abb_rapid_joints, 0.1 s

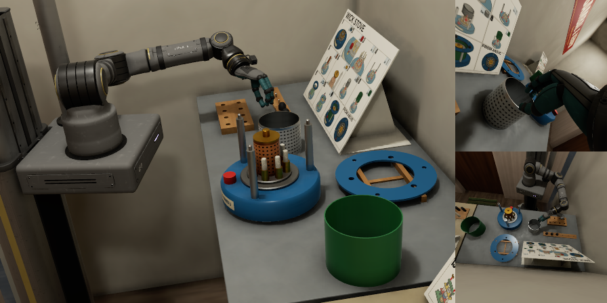R joints -102 102 -94 88 43 70 75, 453 244 120, 28 -33 -90, 58 -69 44, 22, tips 13 22 105, 20 57 105, 5 57 105. Torso joints 566. Base. Camera 613 -1189 734, -17 87 -46, 99 14 -10
MoveAbsJ [-102.3,102.3,-93.7,87.8,43.0,69.8,75.1], vmax, fine, tool0;
g_MoveTo 22.5;
Set_thumb [12.9,21.8,104.7];
Set_index [19.6,56.8,104.9];
Set_middle [5.1,56.9,104.9];
Set_torso [565.8];
Set_base [0.0,0.0,0.0];

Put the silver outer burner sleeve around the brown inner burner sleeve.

MoveAbsJ [-102.1,102.7,-91.1,87.0,42.4,68.4,77.6], vmax, fine, tool0;
g_MoveTo 22.1;
Set_thumb [12.9,21.9,104.2];
Set_index [19.6,57.0,105.0];
Set_middle [5.1,56.2,104.7];
